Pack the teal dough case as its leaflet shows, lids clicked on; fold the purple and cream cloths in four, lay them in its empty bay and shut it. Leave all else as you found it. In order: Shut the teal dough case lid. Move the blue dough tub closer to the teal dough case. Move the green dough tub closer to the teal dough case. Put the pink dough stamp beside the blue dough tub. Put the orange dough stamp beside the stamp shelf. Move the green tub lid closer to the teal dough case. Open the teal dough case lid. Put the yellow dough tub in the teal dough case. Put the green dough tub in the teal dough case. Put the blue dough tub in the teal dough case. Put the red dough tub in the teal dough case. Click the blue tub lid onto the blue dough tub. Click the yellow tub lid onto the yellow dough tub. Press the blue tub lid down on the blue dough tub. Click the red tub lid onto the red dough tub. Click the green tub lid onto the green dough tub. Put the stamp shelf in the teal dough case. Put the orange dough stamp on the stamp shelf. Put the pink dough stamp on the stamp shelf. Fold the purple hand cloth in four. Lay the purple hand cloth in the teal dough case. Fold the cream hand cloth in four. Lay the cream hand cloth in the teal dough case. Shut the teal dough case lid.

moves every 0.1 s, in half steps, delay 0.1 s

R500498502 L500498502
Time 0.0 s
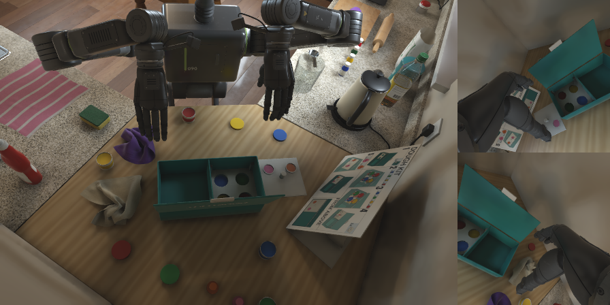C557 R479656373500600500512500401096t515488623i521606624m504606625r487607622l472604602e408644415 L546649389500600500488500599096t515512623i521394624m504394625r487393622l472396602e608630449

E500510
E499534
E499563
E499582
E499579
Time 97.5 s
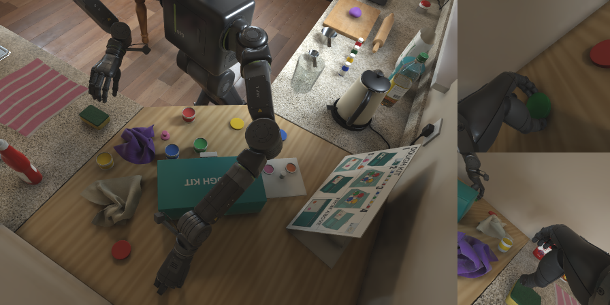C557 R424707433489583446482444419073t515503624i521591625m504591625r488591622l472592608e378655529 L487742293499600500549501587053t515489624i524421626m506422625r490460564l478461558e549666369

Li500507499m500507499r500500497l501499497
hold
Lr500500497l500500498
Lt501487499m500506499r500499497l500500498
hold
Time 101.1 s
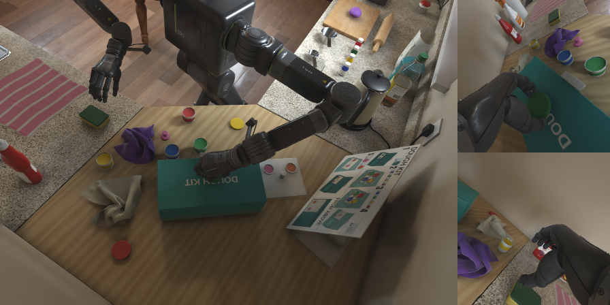C557 R424707433488583446482444419073t515503624i521591625m504591625r488591622l472592608e378655529 L517708365500600499599500488052t515489624i524422625m506422625r490458556l478458551e606656399

L530502598500536498500
L528504598502536498500
L528504596502534500500
L528504598502536500500
L528508596500536500500e521506545
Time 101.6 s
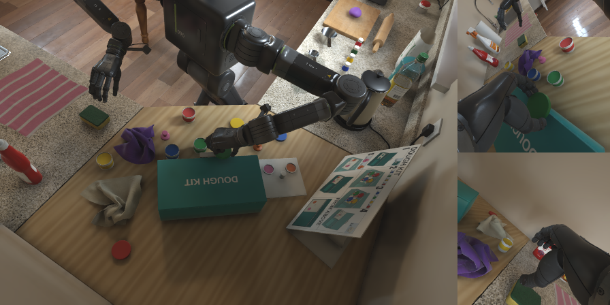C557 R424707433488583446482444419073t515503624i521591625m504591625r488591622l472592608e378655529 L525709388500600499591500460052t515489624i524422625m506422625r490458556l478458551e613658410

L527514594500536498500e519506541
L522534579500528498500e516508536
L516556563502518500500
L509580541502510500500
L505592527
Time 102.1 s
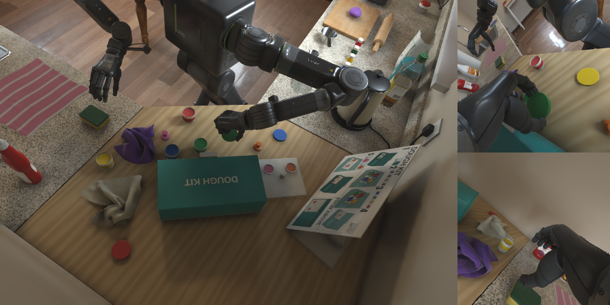C557 R424707434488583446482444419073t515503624i521591625m504591625r488591622l472592608e378655529 L531715408500600499579500438052t515489624i524422625m506422625r490458556l478458551e618659420

L502596516
L500590512e488494470
L501568508e487502474
L500544504
L500526500
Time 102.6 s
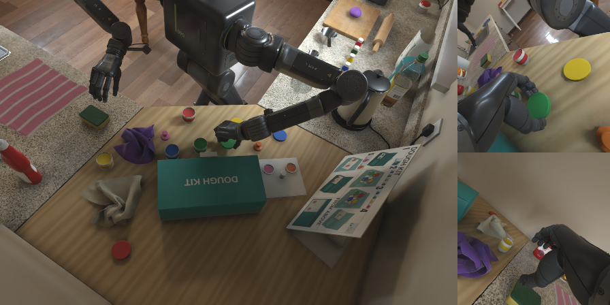C557 R424707433488583446482444419073t515503624i521591625m504591625r488591622l472592608e378655529 L532736412500600500578500437052t515489624i524422625m506422625r490458556l478458551e616657415

L498522500
L498518500e491488479
L498514500
hold
hold
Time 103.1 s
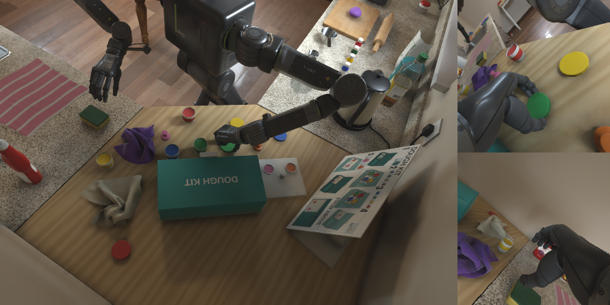C557 R424707433488583446482444419073t515503624i521591625m504591625r488591622l472592608e378655529 L532742413500600500578500437052t515489624i524422625m506422625r490458556l478458551e614656411

hold
Lt501490499i499504500m500504499
Lt500497500i500501500m500502500
Lt500501500i500499500m500499500
Lt500501500i500498500
Lt500501500i500497500m500497500
Lt500502500i500496500m500497500
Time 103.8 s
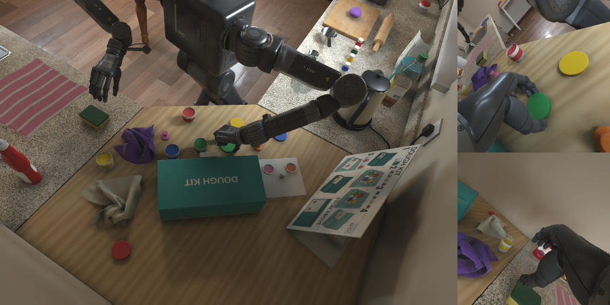C557 R424707433488583446482444419073t515503624i521591625m504591625r488591622l472592608e378655529 L532742413500600500578500437055t515492624i524422625m506422625r490458556l478458551e614656411

Lt500505500i500491500m500491500r500501501l500501501
Li500489500m500490500r501503503l500500503
Lt500502500i499489500m500490500r500502506l501502505
Lt500499500i499493500l501501503
Lt500498500m500496501r500500503l501502504
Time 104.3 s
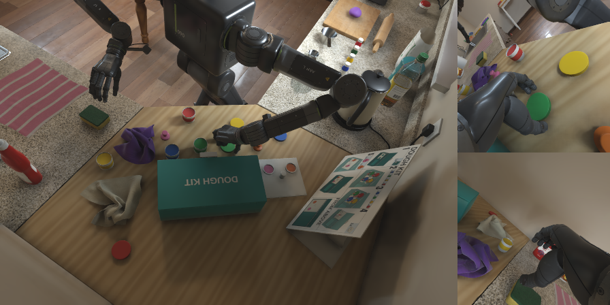C557 R424707433488583446482444419073t515503624i521591625m504591625r488591622l472592608e378655529 L532742412500600500578500437070t515496624i524410625m506411625r490460561l478460555e614656411

Lm500498501r500500505l500501504
Lt500494500i500504500m500503500r500500503l500500503
Lt501490500i500507500m500505500r500499499l500499499
Lt501488500i500508501m500507500r500500497l501499497
Lt501492500i500506500m500505500r500500497
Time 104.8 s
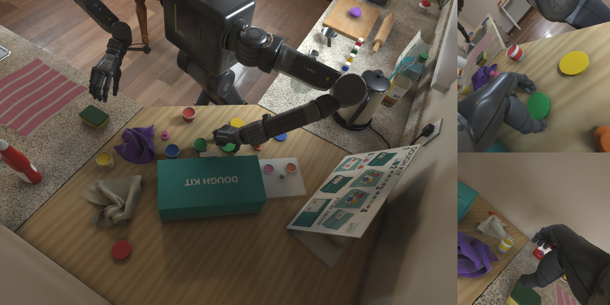C557 R424707433488583446482444419073t515503624i521591625m504591625r488591622l472592608e378655529 L532742412500600500578500437061t515490624i523413625m506414625r490460564l478460558e614656411

Lt500498500i500503500m500501500r500500497l501499498
L498502500t499502500i500503500m500501500l500500498
L498496500t499503500i500501500r500499499l500500499
L498484500r500499501l500501501
L498466498t500505500i500497500m500496500r500500503l500501502
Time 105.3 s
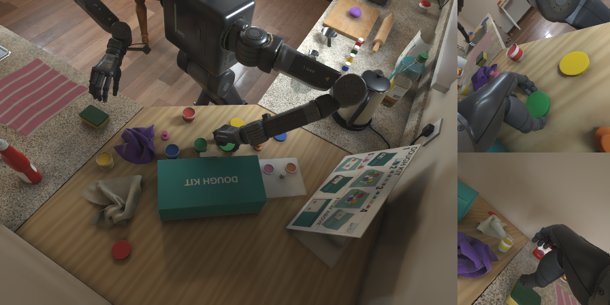C557 R424707433488583446482444419073t515503624i521591625m504591625r488591622l472592608e378655529 L532742413500600500578500437056t515488624i524416625m506417625r490459560l479460555e614656411

L498446500l500501503
L496432498t500505500i500497500r500501504l500501504
L493420495r500500502l500500502
L489412491r500500502l501500501
L486404486e504512513
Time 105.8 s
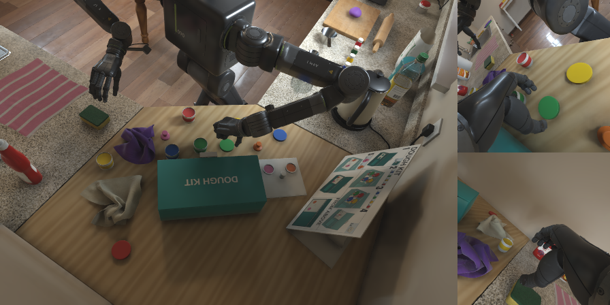C557 R424707433488583446482444419073t515503624i521591625m504591625r488591622l472592608e378655529 L531727412500600499578500437065t515493624i524413625m506413625r490460565l478461559e617655417

L480400479e499512496
L471404472500498500500e485510472
L454416464500490500500t500501500i500498500m500499500e478506451
L435434456500478500500
L422454448502468498500t500502500i500498500m500498501
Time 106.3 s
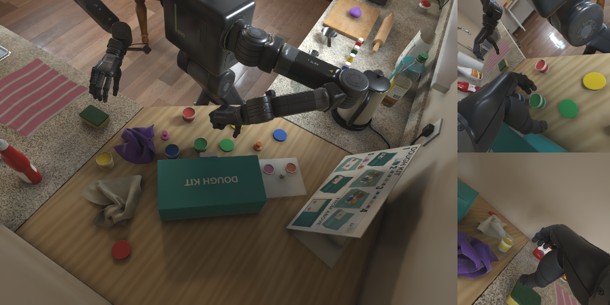C557 R424707433488583446482444419073t515503624i521591625m504591625r488591622l472592608e378655529 L525706406500600499580500440067t515494624i524412625m506412625r490460566l479461559e616657415

L414468443502466498500
L413474441500464500500t500502500i500498500m500498500
L412476443500466502500
L412476443500466502500t500502500i500498500m500498500
L412476445500466500500
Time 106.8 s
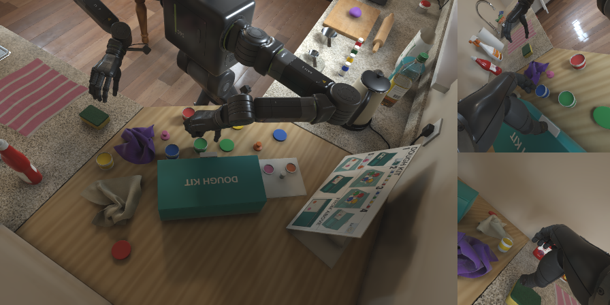C557 R424707433488583446482444419073t515503624i521591625m504591625r488591622l472592608e378655529 L506699393500600500593500464072t515496625i524410625m506410625r490460566l479461559e604655396

L422476450498468500500t500502500i500499500
L436482460498474500500m500499500
L459486473500484502500
L481492490500492502500
hold
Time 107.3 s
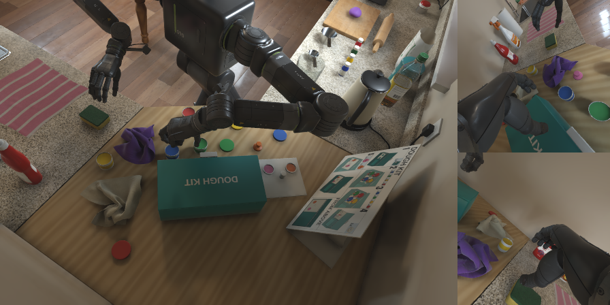C557 R424707433488583446482444419073t515503624i521591625m504591625r488591622l472592608e378655529 L491695382501600501599500484075t515498625i524409625m506408626r490460566l479461559e591653384

hold
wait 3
L500500502
hold
L501500504
hold
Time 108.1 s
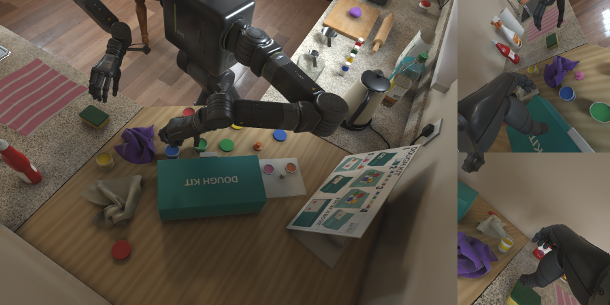C557 R424707433488583446482444419073t515503624i521591625m504591625r488591622l472592608e378655529 L491695383500600500599500484075t515498625i524409625m506408626r490460566l479461559e591653384

L500498502
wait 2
B500500504
B500500513
B500500525
B500500536
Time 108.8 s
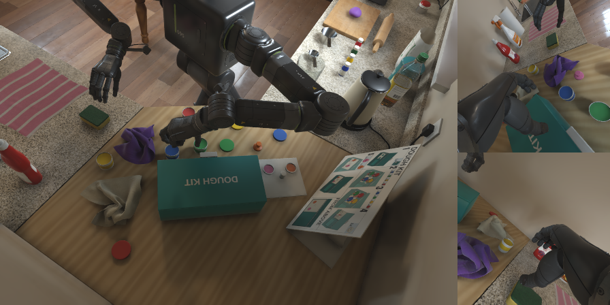C557 R425707432489583445483444419073t515503624i521591625m504591625r488591622l472592608e377655528 L492695383500600500599500486075t515498625i524409625m506408626r490460566l479461559e592653385

B500500546
B500500554
B500500562
B500500568
B500500574
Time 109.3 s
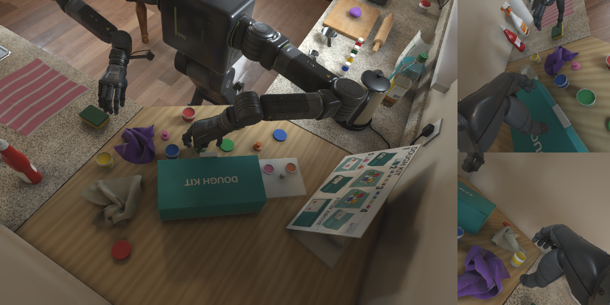C557 R436707420499583444497444417073t515503624i521591625m504591625r488591622l472592608e373655506 L510695382500600500600500503075t515498625i524409625m506408626r490460566l479461559e609653402

B500500580
B500500581
B500500584
B500500584
B500500584
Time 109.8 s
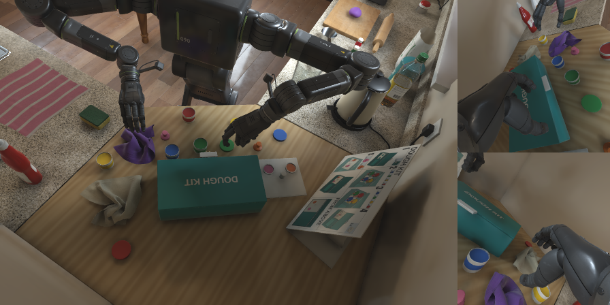C557 R458707404514583446520444419073t515503624i521591625m504591625r488591622l472592608e373655469 L540695389500600500595500531075t515498625i524409625m506408626r490460566l479461559e629653435

B500500582
B500500579
B500500573
B500500567
B500500559
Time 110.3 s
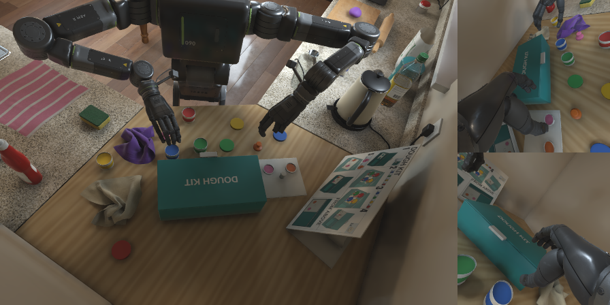C557 R484707395529583453543444429073t515503624i521591625m504591625r488591622l472592608e384655433 L567695404500600500582500557075t515498625i524409625m506408626r490460566l479461559e639653474

B500500552
B500500544
B500500534
B500500523
B500500512
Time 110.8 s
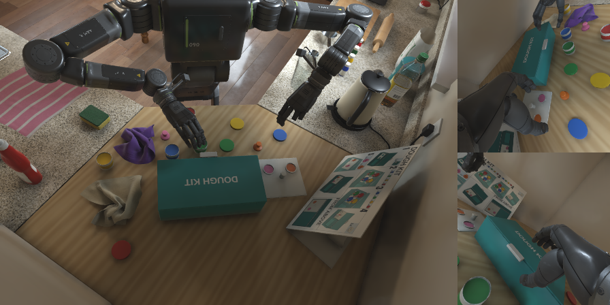C557 R501707393537583458555444437073t515503624i521591625m504591625r488591622l472592608e396655413 L581695417500600500571500570075t515498625i524409625m506408626r490460566l479461559e640653498

hold
hold
hold
E493501
E471503
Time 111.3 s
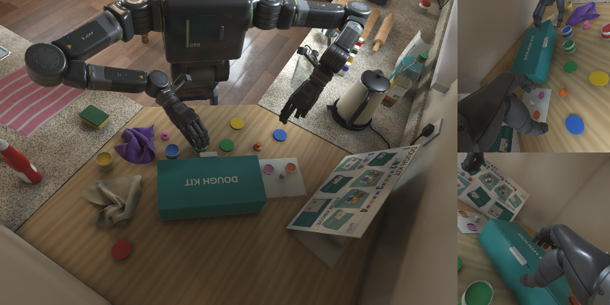C557 R503707393538583459556444438073t515503624i521591625m504591625r488591622l472592608e398655411 L583695418500600500570500572075t515498625i524409625m506408626r490460566l479461559e639653501

E438506
E403509
E375511
E361513
E361513
